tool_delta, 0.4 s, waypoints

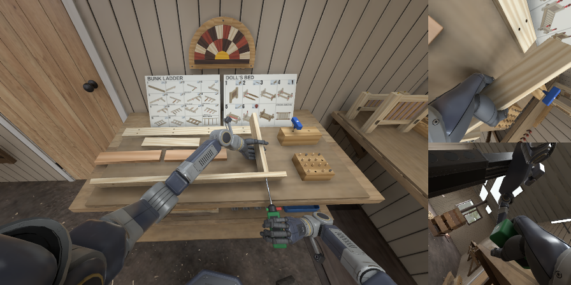R 174 610 167, -95 32 8, -32 -85 -42, 3, tips 15 26 127, 21 49 117, 5 39 112, -12 43 114, -27 54 106. L 227 503 499, 100 2 4, 3 -94 -34, 31, tips 17 -25 122, 21 -76 124, 5 -65 123, -12 -71 120, -27 -86 108. Base. Head 10 44. Camera 1418, 0 69 72, 100 0 0

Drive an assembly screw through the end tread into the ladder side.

R495500499499501500497t496521495i498488494m500498499r502495497l506490495 L492500502500500498485t501454479i499527493m500509497r500507499l500505501 B500500500
